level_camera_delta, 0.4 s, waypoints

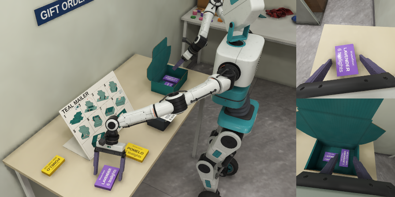R 195 999 1636, -49 83 27, 48 0 88, 62. L -186 1114 836, -12 90 -42, -96 0 27, 114. Base. Camera 1135, 0 62 79, 100 0 0

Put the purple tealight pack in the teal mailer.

L500500500500500500460 B500500500
